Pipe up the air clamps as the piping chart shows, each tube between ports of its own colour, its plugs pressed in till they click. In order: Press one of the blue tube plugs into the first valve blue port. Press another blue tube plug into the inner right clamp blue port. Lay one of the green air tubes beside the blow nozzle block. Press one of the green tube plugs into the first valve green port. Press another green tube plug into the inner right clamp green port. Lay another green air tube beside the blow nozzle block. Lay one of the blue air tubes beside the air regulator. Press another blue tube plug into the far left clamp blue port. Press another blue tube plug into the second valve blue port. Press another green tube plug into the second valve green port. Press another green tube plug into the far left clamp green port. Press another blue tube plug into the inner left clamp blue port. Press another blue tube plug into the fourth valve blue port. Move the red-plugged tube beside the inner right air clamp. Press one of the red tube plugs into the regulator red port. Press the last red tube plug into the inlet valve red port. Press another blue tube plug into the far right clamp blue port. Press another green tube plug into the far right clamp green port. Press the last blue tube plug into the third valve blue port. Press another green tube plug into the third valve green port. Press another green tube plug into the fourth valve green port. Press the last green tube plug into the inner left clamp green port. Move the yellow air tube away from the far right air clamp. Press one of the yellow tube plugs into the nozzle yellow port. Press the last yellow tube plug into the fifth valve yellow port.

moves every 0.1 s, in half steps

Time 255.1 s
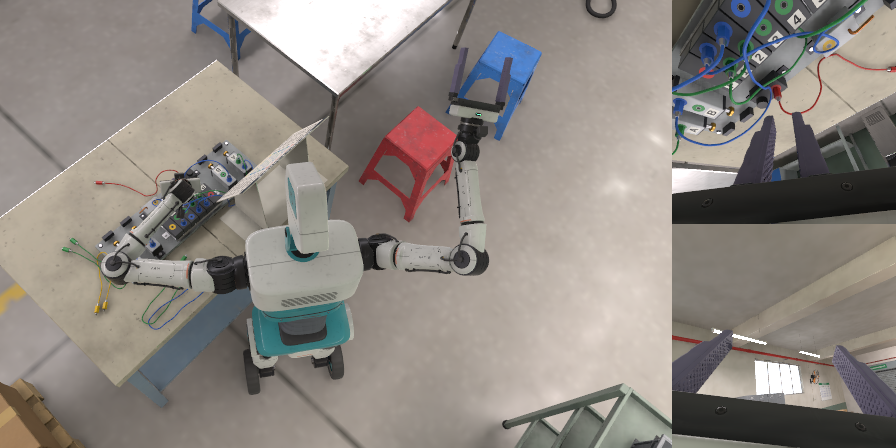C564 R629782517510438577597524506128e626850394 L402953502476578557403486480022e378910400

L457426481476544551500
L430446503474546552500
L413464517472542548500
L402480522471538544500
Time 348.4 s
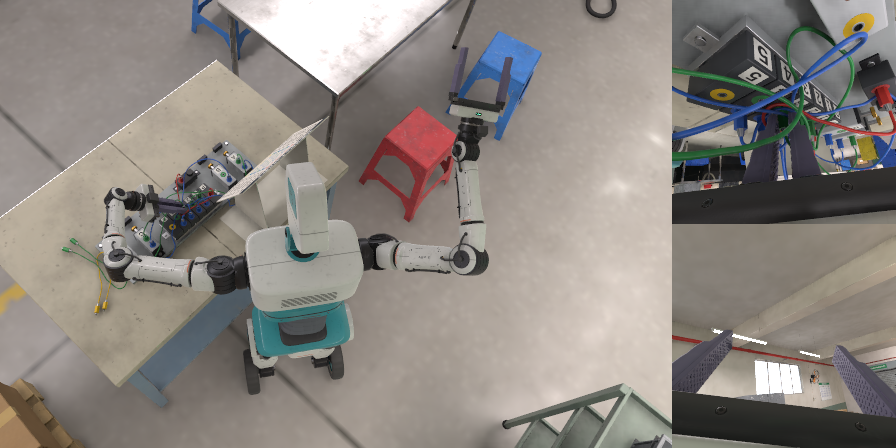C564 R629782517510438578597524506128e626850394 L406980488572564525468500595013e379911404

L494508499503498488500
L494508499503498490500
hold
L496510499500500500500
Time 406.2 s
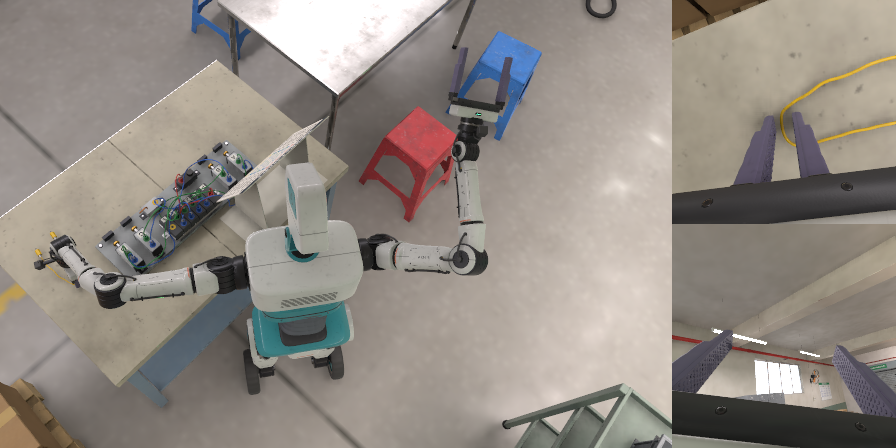C564 R629782518510438578597523506128e626850395 L319997418488599491440500580022e379900379

L502442504494502515500
L499452506488506534500
L492466515486512548500e509480473
L485476526490518554500e507488479
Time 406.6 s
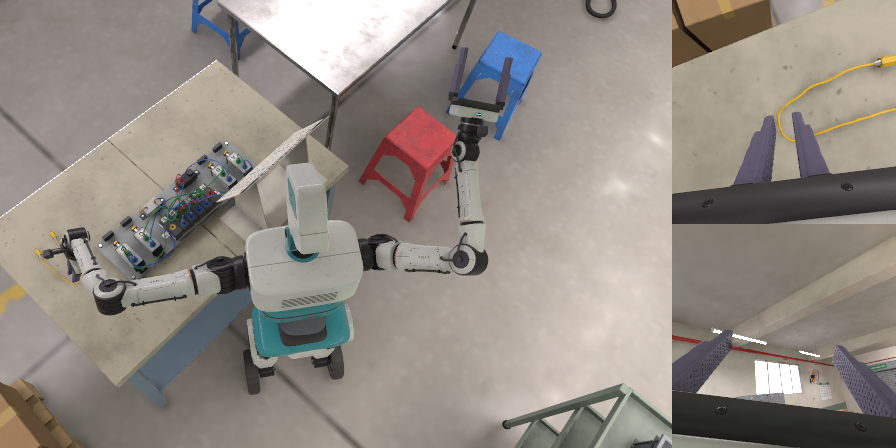C564 R629782518510438578597524506128e626850394 L318987420465593485445493583022e381895373

L479480539499524555500e504494487
L474480550502530552500
L469476560504536550500
L464472571506542546500
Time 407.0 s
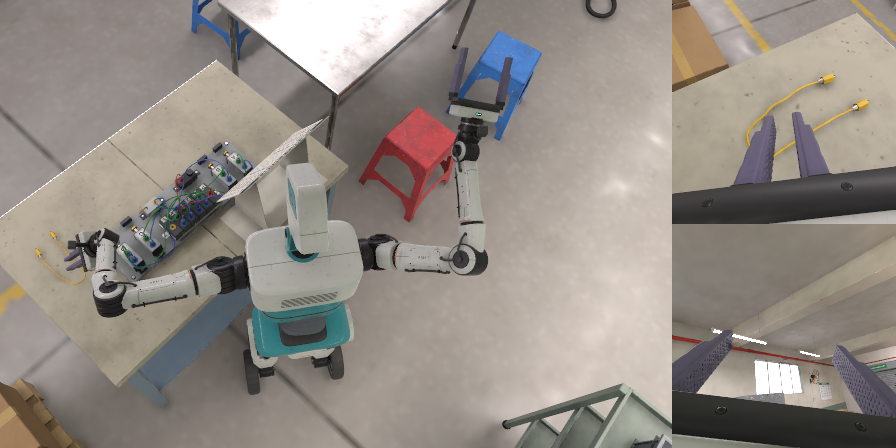C564 R629782517510438578597524506128e626850395 L313982430430572497471475592022e381894372

L463472573503548540500
L464472569498554536500
L469476562492560533500
L476484551484566530500
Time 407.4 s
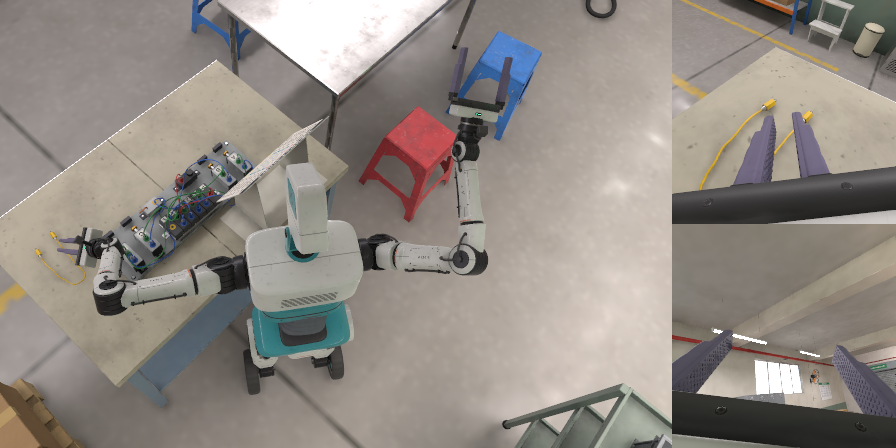C564 R629782518510438578597523506128e626850395 L306976446418551528516474595022e381894372

L480502537475566523500
L483522524466562516500
L486538514469546512500
L489544509485522506500
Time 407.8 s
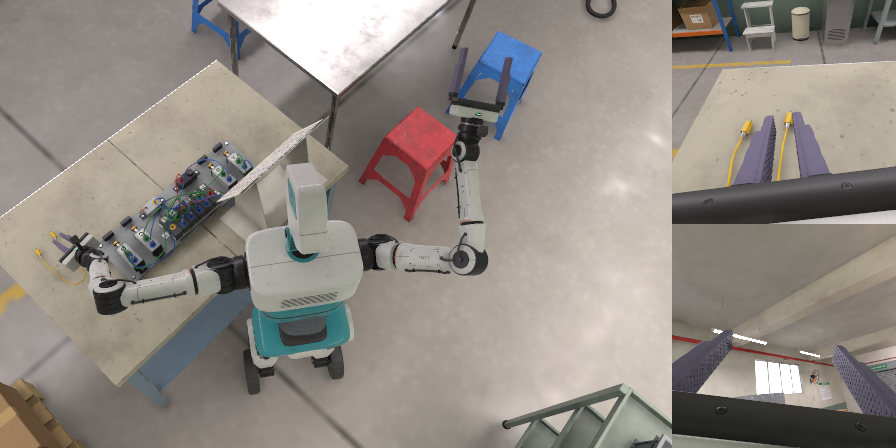C564 R629782517510438578597523506128e626850395 L302981451430549551558498581022e381895373

L493534509496506500500
hold
L498502500
hold
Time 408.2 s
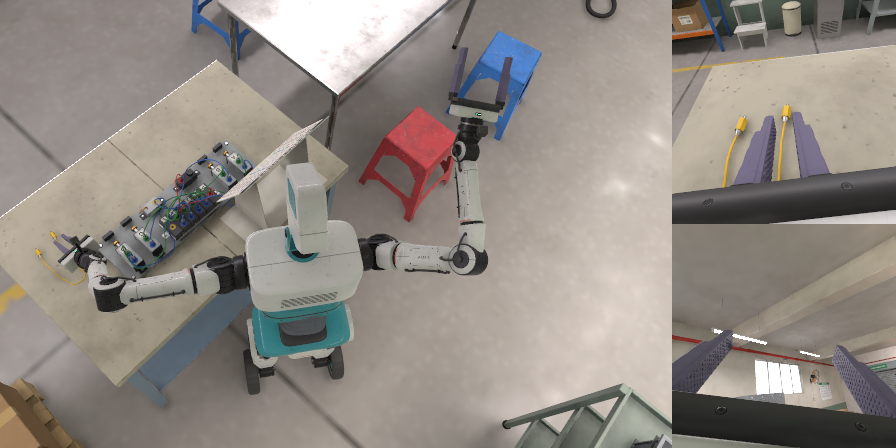C564 R629782518510438578597524506128e626850395 L301985453431550552560500580022e380898375

hold
L480516515500500500511
L461530529
L458538533
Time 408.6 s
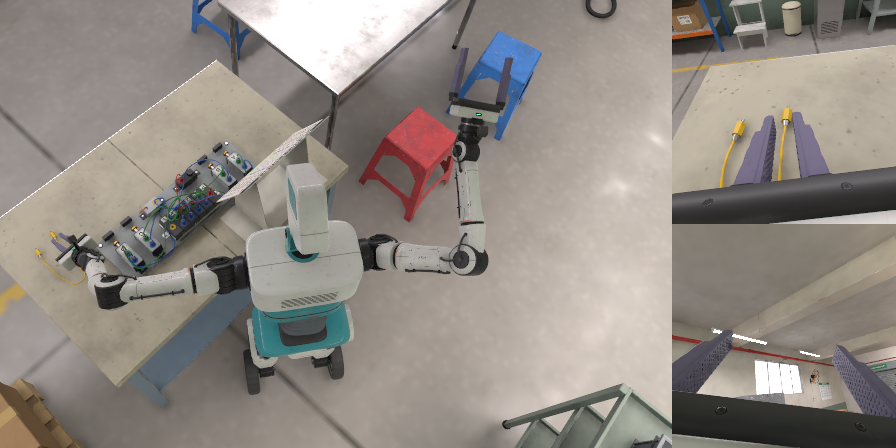C564 R629782517510438578597524506128e626850395 L297988456431550553560499580026e379902380

L461534529
L467528526
L470524522
L481522512
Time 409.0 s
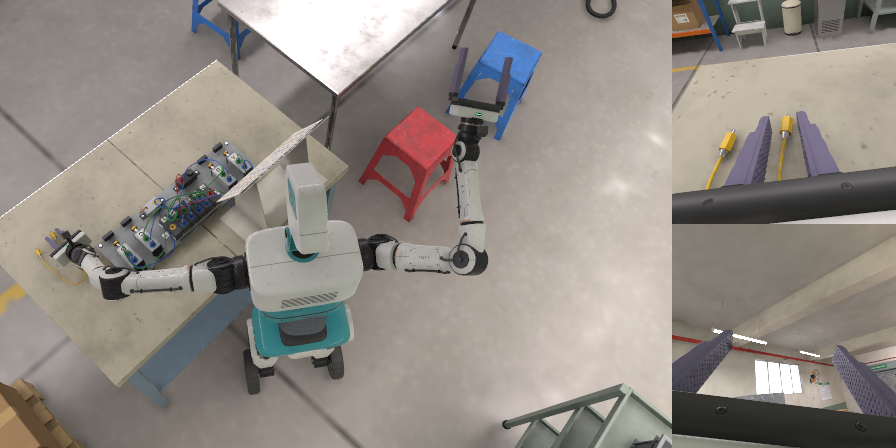C564 R629782518510438578597524506128e626850395 L289995462431550553560499580033e378912389

L493520505
L498512500
L498506498
L500508500
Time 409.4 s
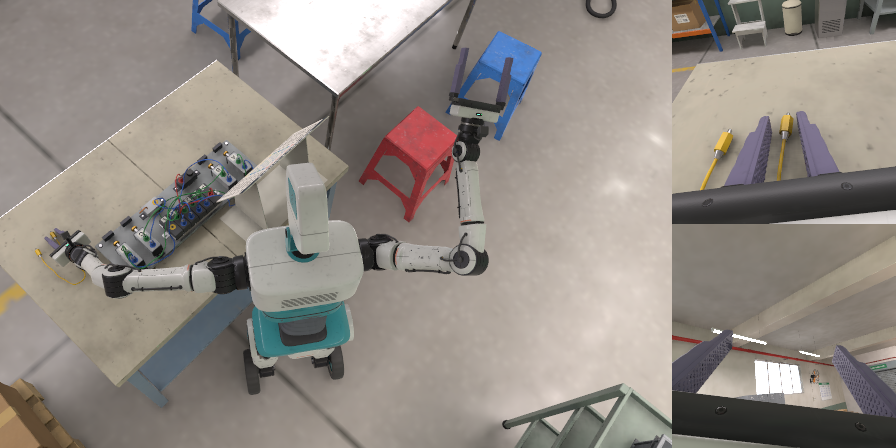C564 R629783517510438578597524506128e626850394 L288997462431550553560500580033e379914391

hold
hold
L500508500498500500467
hold
